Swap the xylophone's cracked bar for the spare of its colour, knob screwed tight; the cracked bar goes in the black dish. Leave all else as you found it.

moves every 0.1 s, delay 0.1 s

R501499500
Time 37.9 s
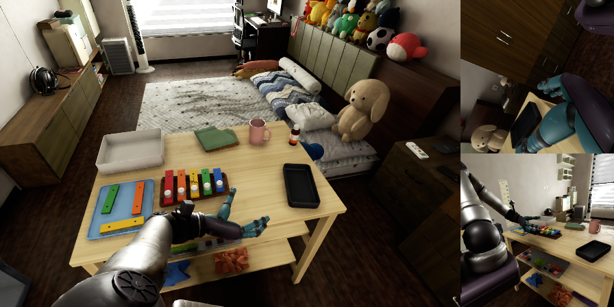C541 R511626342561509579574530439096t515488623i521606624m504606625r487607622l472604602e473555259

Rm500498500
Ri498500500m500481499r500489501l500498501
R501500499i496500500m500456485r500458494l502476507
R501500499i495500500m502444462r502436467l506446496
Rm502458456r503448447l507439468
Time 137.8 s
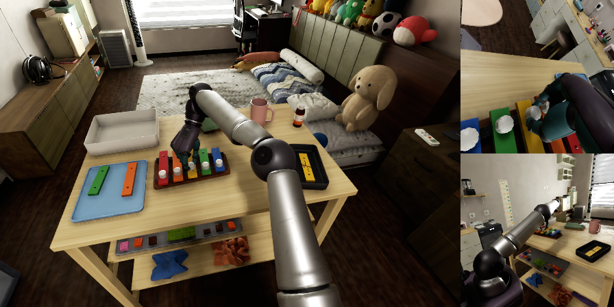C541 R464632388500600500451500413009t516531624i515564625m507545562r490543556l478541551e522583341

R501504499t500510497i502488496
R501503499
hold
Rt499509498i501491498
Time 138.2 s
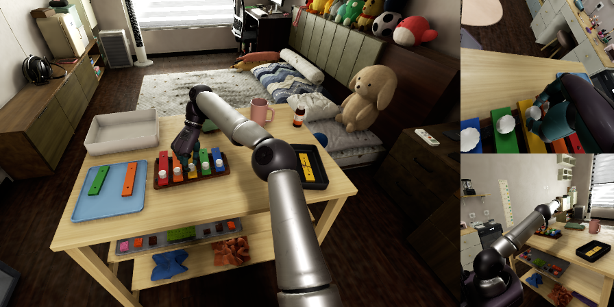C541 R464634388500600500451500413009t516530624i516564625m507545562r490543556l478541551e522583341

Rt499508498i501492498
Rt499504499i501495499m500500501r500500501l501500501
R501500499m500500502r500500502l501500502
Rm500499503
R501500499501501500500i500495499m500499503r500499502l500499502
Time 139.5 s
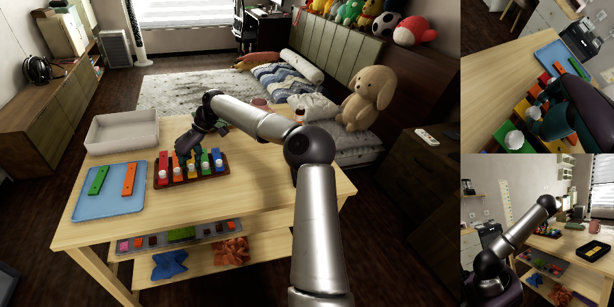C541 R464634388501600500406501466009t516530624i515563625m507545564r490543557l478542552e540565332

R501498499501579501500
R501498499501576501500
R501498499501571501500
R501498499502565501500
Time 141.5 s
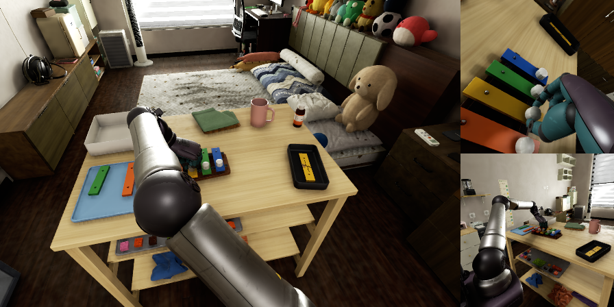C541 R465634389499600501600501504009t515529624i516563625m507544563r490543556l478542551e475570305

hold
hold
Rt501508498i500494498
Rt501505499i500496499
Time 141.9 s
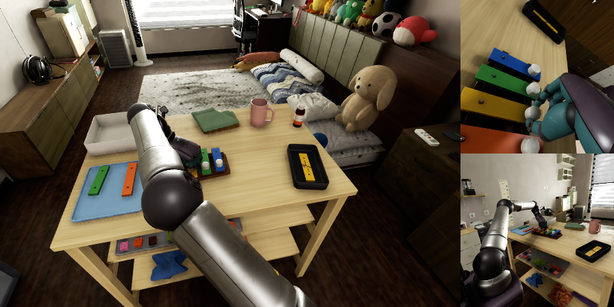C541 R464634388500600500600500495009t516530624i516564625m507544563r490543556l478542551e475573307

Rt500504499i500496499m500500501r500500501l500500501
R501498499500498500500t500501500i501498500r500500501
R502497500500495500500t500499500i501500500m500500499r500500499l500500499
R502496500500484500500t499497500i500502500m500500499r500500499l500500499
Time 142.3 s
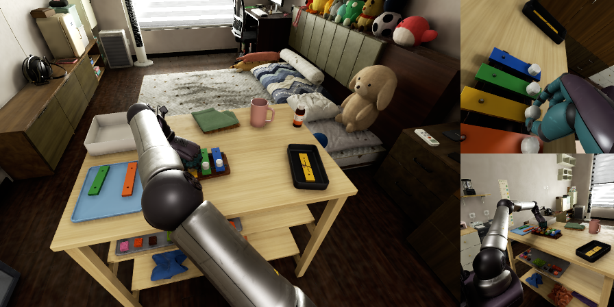C541 R464634388500600500600500497011t517529624i516565625m507544564r490543557l478542552e475573307

R502497500500471501500t499496500i500503500
R502496499500453501500
R502497499500438500500t500497500m500499504r500498502l501499503
R501497499500428500500t499498500m500499506r500497504
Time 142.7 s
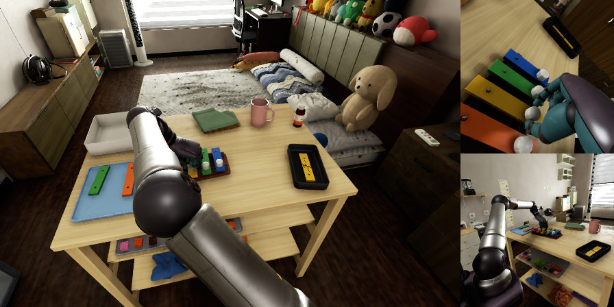C541 R465633389499600499594501535016t516526624i516568625m507544563r490542556l478541551e477563297

R500498498501423500500i499501500m500500506r500498506l501498506
R500498498501421500500m499500506l500499504
R500498497501421500500m499500506r500500503l500500503
R500498497501426500500m500499504r500500502l500500502
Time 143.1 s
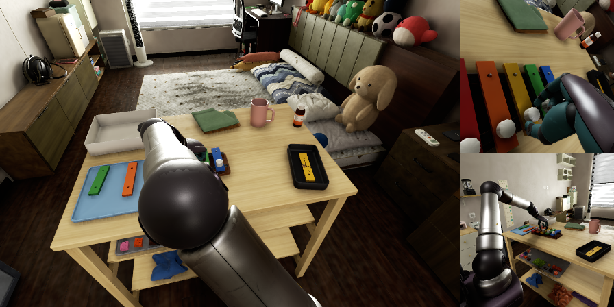C541 R465633389500600498548502588017t515524624i515569625m506543571r490540562l478540557e486550289

R500497498502433501500m500500502r500500502
R500496498502440501500r500500502
R501496499502444501500m500501501r500500502l501500501
R501496500502447501500
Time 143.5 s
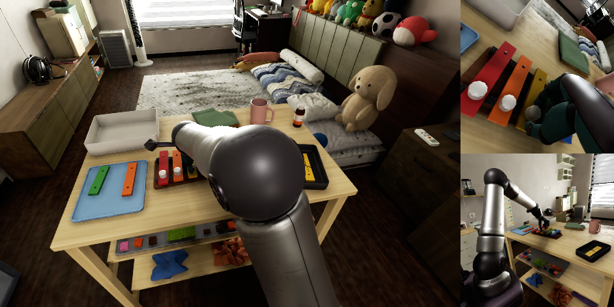C541 R464634388501600498472502596017t515524624i515569625m506543574r490540565l478539558e510539294

R502496501501447501500
R501496501501444502500l500500501
R501496501500439502500
R501496501500432503500
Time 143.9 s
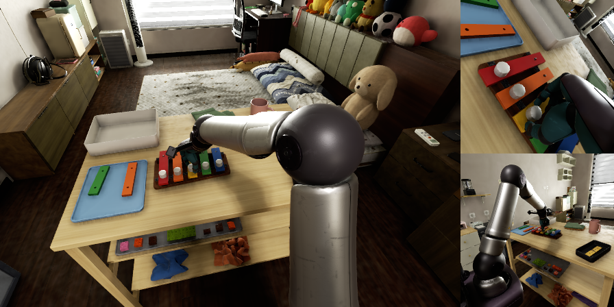C541 R464634388503600499424503565017t515524624i515569625m506544574r490540566l479539559e530542307

R502495501500427503500
R503495502500423504500
R503496501499422503500
R504498501499421503500
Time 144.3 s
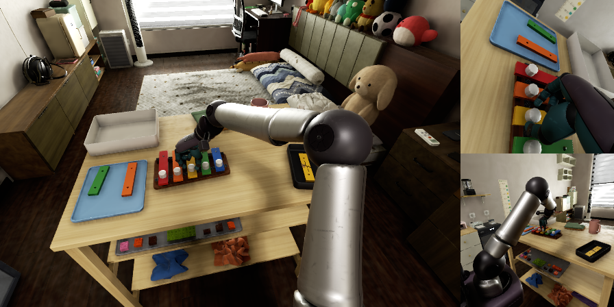C541 R463633388502600501400502493017t515524624i515569625m506544574r490540566l479539560e541557325

R504500501499421502500t500501500i500499500
R504501500499428501500t500505500i500495500
R504502500498439500500
R504501499498459499500t500505500i500495500
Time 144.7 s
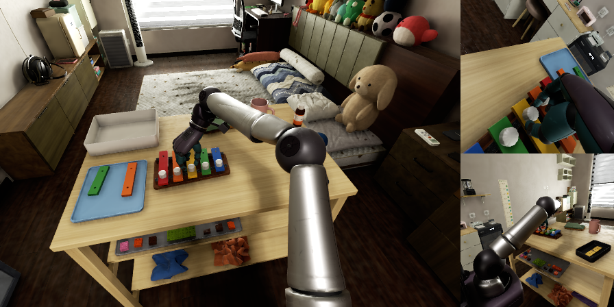C541 R464633388500600502434501425012t515528624i515566626m506544574r490540566l479540560e530576339

R503500498498480499500t499500500i500499500
R503499498499502500500t500504499i501495499m500500499l500500499
R502500499499521500500t500508497i501491497m500500497r500500497l500500497
R502499499500539500500t501511497i502489497
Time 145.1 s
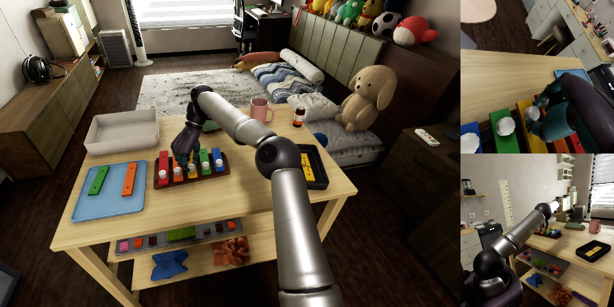C541 R464634388500600500442500419010t515529624i515563625m507544573r490540565l479540559e526579340

R502499499500556500500m500500497r500500497l501500497
R501498499500568500500t502511497m500500497r500500497l501501498
R501498498500575501500i501490497m500500497l501501498
R501498498500578501500m500500497r500500497l500500498
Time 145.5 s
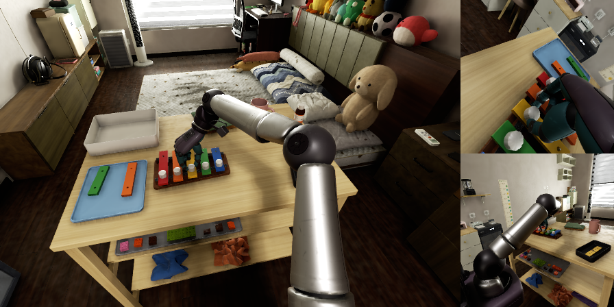C541 R464634388501600500405501468009t514529624i516562625m507544569r490540561l479540555e540564331

R502497498500579501500m500500497r500500497l500500498
R502497498501576501500
R502497498501572501500t504511497i501491497m500500497r500501498l500501498
R502497498501567501500
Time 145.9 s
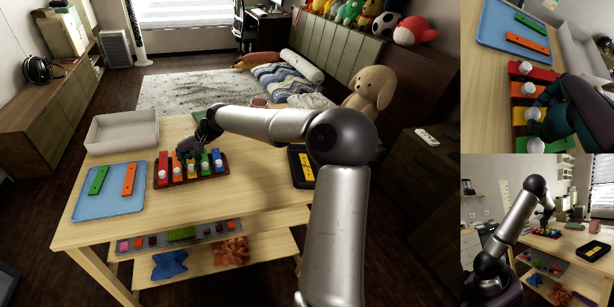C541 R464634388502600499411502545009t514530624i516563625m507544566r491540558l479541553e537546314

R501497499501560501500m500500497r499501498l500501498
R501497499502555501500
R500497499502552501500
R500497498502552500500t504510498m500501499r500502499
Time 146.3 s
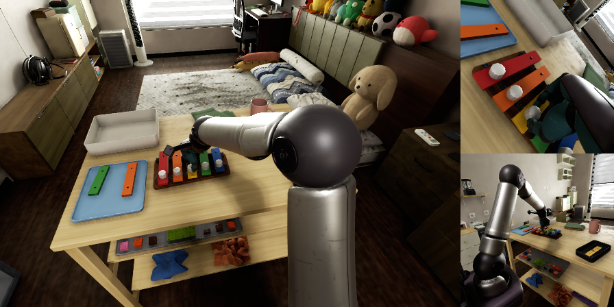C541 R464634388501600499453502588008t515530623i515563625m507544563r490541556l478542551e519539299

R500497499501553500500
R500498499501557500500
R500498499501563499500
R499498499502568499500
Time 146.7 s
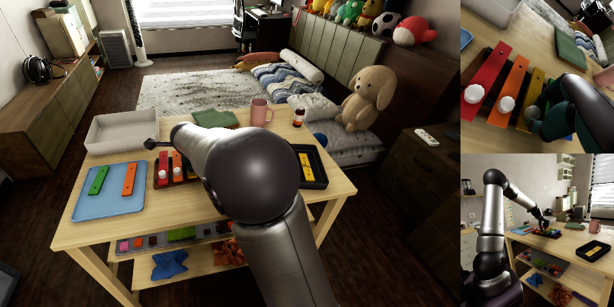C541 R464634388499600498509502600009t516531624i515564625m507545563r490543556l478542551e499542290

R499498499502565498500
R499499499502556498500
R499499498502538499500
R499499498501521499500
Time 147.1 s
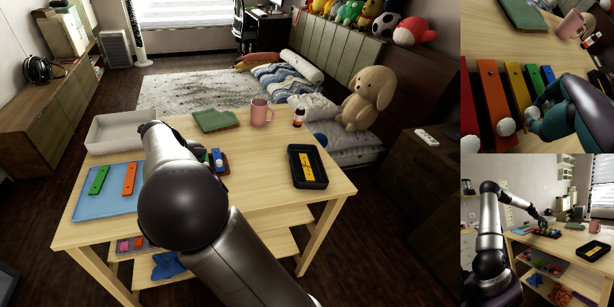C541 R465634388500600499565501576009t516530624i515563625m507545563r490543556l478542551e483552289

hold
R499499499
hold
hold
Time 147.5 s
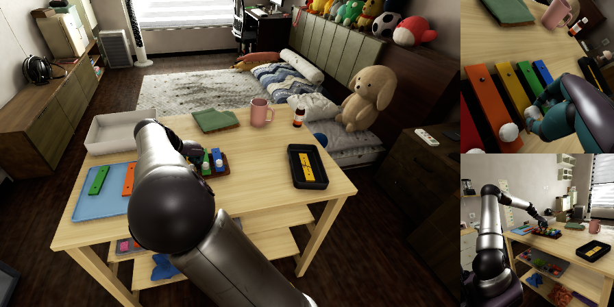C541 R464634388500600500570500571009t516530624i515563625m507545563r490543556l478542551e481553290

R500499499500498500500t501507498i501492498
R501498500500494500500t500502500i500498500
R501498500500482500500t500499500i500501500
R502498500500469500500t500496500i500503500
R502498500500451500500i500503500
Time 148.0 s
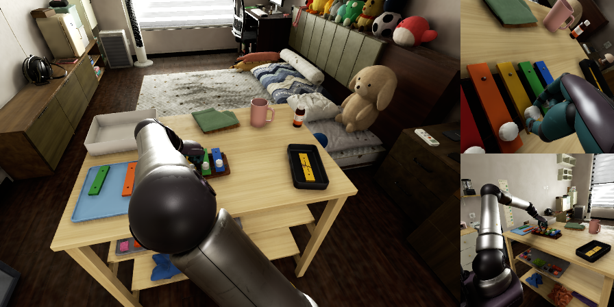C541 R464634388500600500566500575010t515529624i515565625m507545563r490543556l478542551e483552289

R502498499500438501500
R501498498500435501500t500499500i500501500
R501497498501438501500t500499500m500500501r500500501l500500501
R500496498502443501500t500498500i500501500m500499505r500498504l500500503
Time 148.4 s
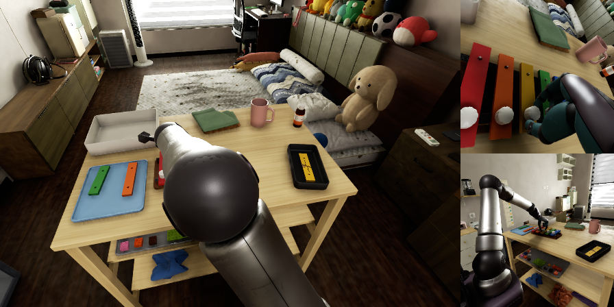C541 R465634388500600498508502600015t516526624i515568625m507545563r490543556l478542551e501541290

R501496499502447501500m500499506r500499503l500499503
R501496500501449501500i500501500m500500506r500498506l501498505
R502495500501450501500i500501500m500500502r500499505l500499503
R501496500501445501500m499500502r500500504l500500503
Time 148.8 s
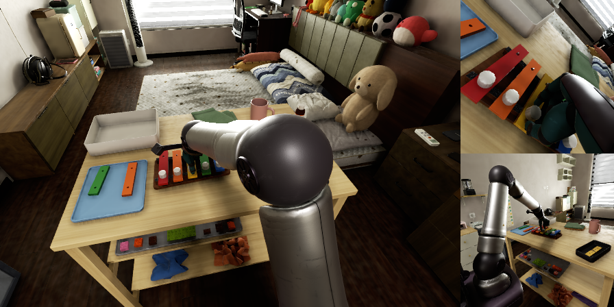C541 R464634388501600499459502591017t515525624i515569625m507544568r490541560l478540555e515539297

R501496500500440501500m499500502r500500502l500500502
R501496500500433502500r500500502
R502496501500428503500m500500502
R502496501499424503500m500500502r500500502l500500501
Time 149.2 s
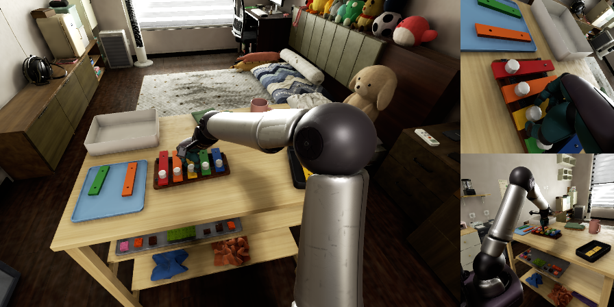C541 R464634388503600500410503544017t515525624i515570625m506544571r490540565l478540558e538548316

R503497501499421503500m500500502
R503499500499420502500m500500502
R504501500499420502500m500500502l501499501
R504502499498427501500t500504500i500495500
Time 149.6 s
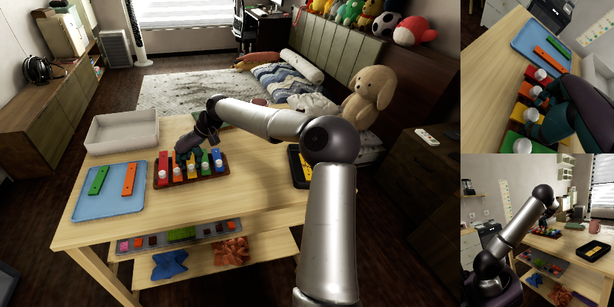C541 R463633388501600502407502465017t515525624i515570625m506544573r490541566l478540559e538567333

R504502499498438500500
R503502498498457499500i500495500
R503500498498478499500t499503500i500495500
R503500498499500499500t500503501i500499500
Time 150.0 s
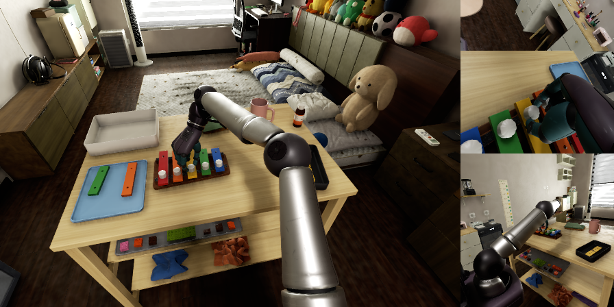C541 R464634388499600501445501417012t516528624i515566626m506544574r490540566l479539560e525580340

R502500498499519500500t499500500i500497499
R502500498500537500500t501504499i501493498m500500499r500500499l500500499
R501499499500554500500t501508497i502489497m500500497r500500497l500500497
R501498499500567500500t502510497i502488497l501500497
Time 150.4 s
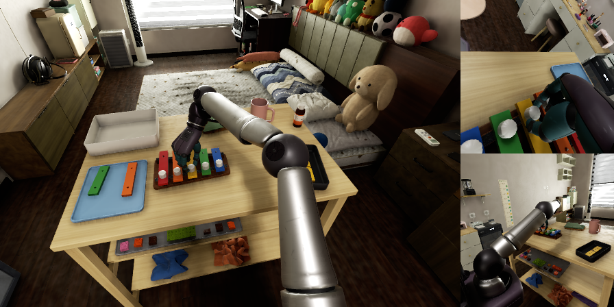C541 R464634388500600500430500428010t515529624i515564625m506544574r490540566l479539559e533574337

R501498499500575501500m500500497r500500497
R502498499500578501500t502511497m500500497r500500497l501501497
R502498499500579501500m500500497
R502498498500577501500m500500497r500500497
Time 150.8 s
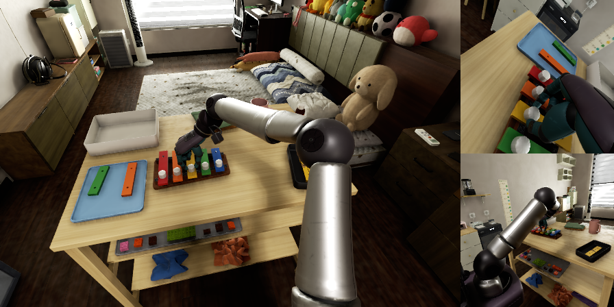C541 R464634388501600500400501495009t515529624i516562625m506544570r490540562l479539555e542555323

R502498498501573501500m500500497r500500497l500500498
R502497498501568501500
R502497499501562501500t504511497m500500497r500501497l500500498
R502497499501556501500
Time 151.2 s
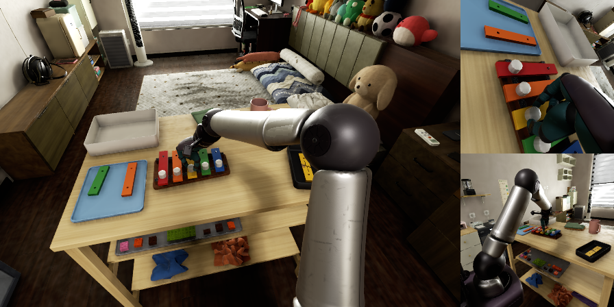C541 R464634388502600499424502565009t514530624i516563625m506544566r491540559l479540553e529541306

R501497499502553501500
R501497498502552501500m500501498r499501499l500501499
R500497498502554500500
R500497499501556500500
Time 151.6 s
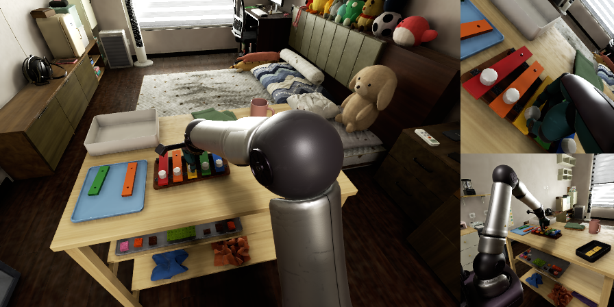C541 R464634388500600498471501596009t515530624i516563625m506545564r490542557l479540552e509539293

R500497499501563499500r500501499l500501499
R500498499501570499500
R500498499502575499500
R499498499502577498500
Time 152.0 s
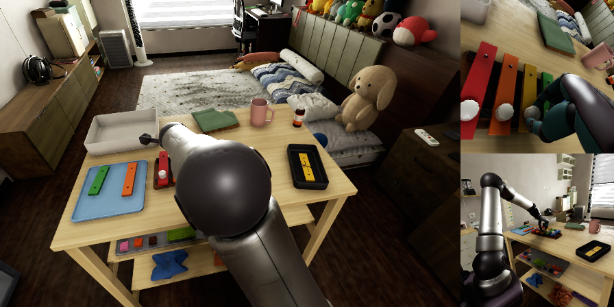C541 R464634388499600498535502594009t515530624i516563625m506545563r490542556l478542551e489547289

R499499499502570498500
R499499498501559499500
R499499498501539499500
R499499498500522500500
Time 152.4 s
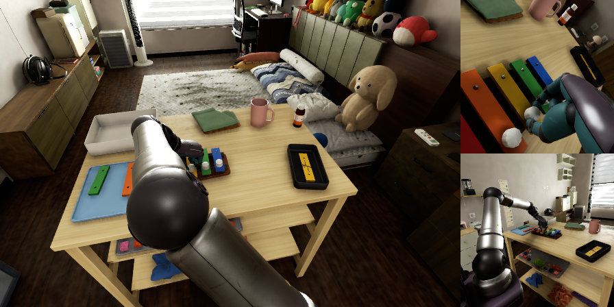C541 R465634388500600500588500548009t515529624i516562625m506545563r490542556l478542551e477561295

hold
Rt504511497i501490497
hold
hold
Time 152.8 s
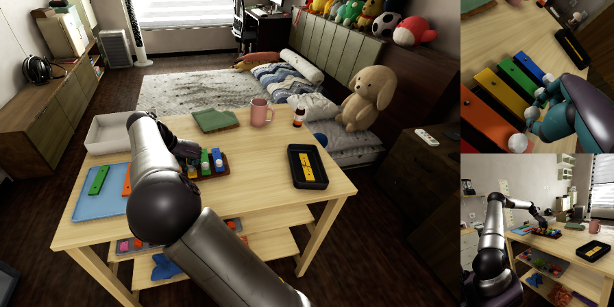C541 R464634388500600500593500537009t515530624i515563625m506545563r490542556l478542551e476563297

R500499499500499500500t502507499i501492498
R501499499500495500500t500502499i500497499
R501498500500483500500t499499500i500501500
R501498500500469500500t500497500i500503500
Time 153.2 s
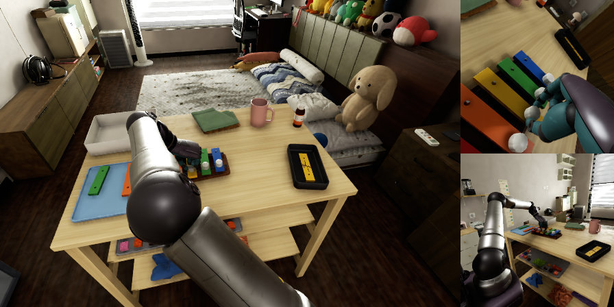C541 R464634388500600500592500539010t516529624i515564626m506545563r490542556l478542551e476562296

R501497499500451500500t500496500i500504500
R501497499500437500500
R501497498500427501500i500503500m500500502r500499501l500499501
R501498498500424501500m500499505r500497503
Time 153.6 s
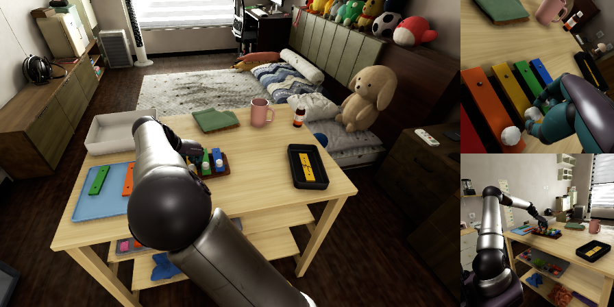C541 R465634389500600499562501578016t516526624i515568626m506545563r490542556l478542551e486550289

R501498497501429501500m500498507r500498506l500499504
R501497498502436501500t500499501m500499507l500499504
R500497498502442501500m500500505l501499506
R501497499502446501500m500501503r500500502
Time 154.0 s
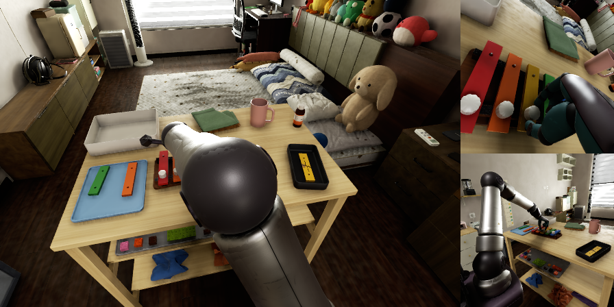C541 R464634388501600498493502600017t515525624i515570626m506543571r490540562l478540555e505540292

R501497500502448501500m500500502r500500502l501499504
R501496500501449501500m500500502r500500502l500500502
R501496500500446501500r500500502
R501496500500440502500r500500502
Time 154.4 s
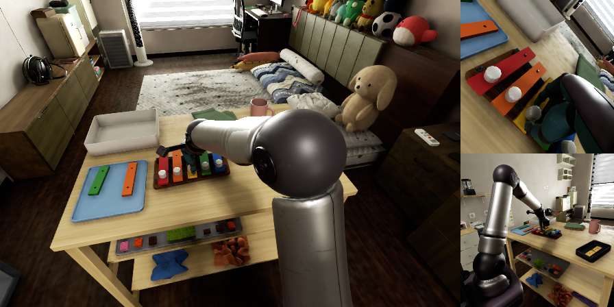C541 R464634388502600499442502581017t515524625i515570626m507543573r490540564l479539559e525540303

R501496501500434503500
R502496501500428503500
R502496501499424503500
R503497501499421503500
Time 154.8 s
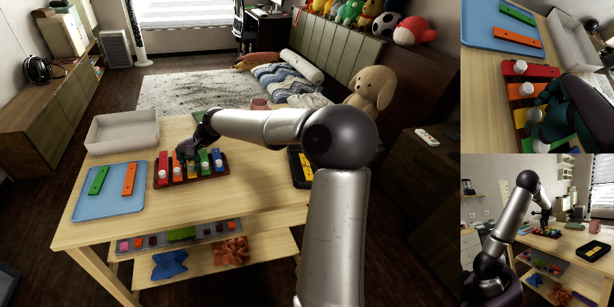C541 R463634388503600500403502526017t515524625i515570626m507543574r490540566l478539559e541552320

R504499501499420502500
R504500501499420502500
R504501500498427501500t499506500i500494500
R504502499498438500500
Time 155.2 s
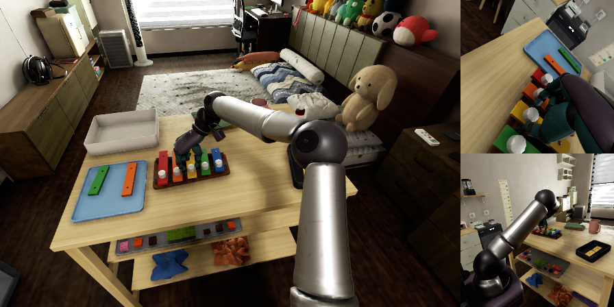C541 R463633388500600502416501446017t516524625i515570626m507543574r490540566l478539559e534572337

R504502498498457499500t500506500i500494500
R503501498498478499500t500503499i500496499
R503500498499500499500t501507498i501493498m500500499r500500499l500500499
R502500499499519500500t501511497i502489497m500500497r500500497l501500497
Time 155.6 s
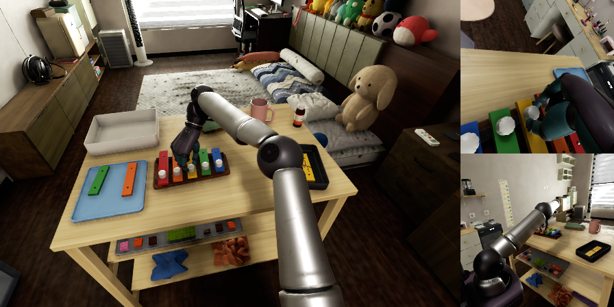C541 R464634388500600501448500415010t515529625i515564626m507543574r490540566l478539559e524581340

R502499498500538500500t501512497i502489497
R502499498500555500500m500500497r500500497
R502498498500568500500t502512497i501489497m500500497r500500497l500500498
R502498498499575501500m500500497l500500498
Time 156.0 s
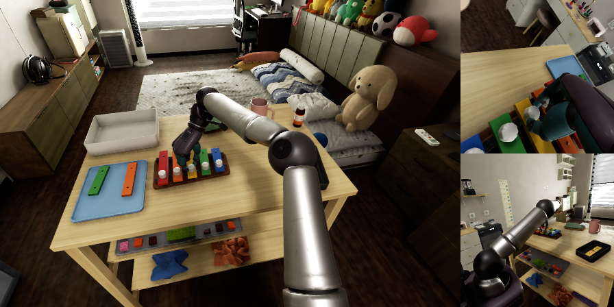C541 R464634388501600501420501440008t514530624i516563625m507544570r490540562l479539556e537570335

R502498498500578501500m500500497r500500497l500500498
R502498498500579501500m500500497r500500497l501501498
R502498498500577501500
R502498498501572501500m500500497r500501498l500501498
